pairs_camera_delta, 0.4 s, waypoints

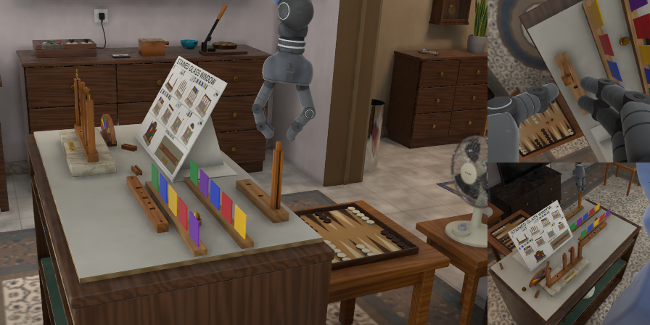R 84 -75 1359, -10 94 32, -99 -13 5, 28, tips 0 -26 177, 15 25 178, -15 24 178. Base. Camera 610, 4 -94 -34

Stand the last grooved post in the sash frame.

position x=-3 y=+93 z=+33 rotation rx=-0.4 ry=-0.3 rz=-0.5 grip=-1 thumb thumb_x=+0 thumb_y=+0 thumb_z=+0 index index_x=+0 index_y=+0 index_z=+0 middle middle_x=+0 middle_y=+0 middle_z=+0 | base forward=+0 left=+0 turn_left=+0.0
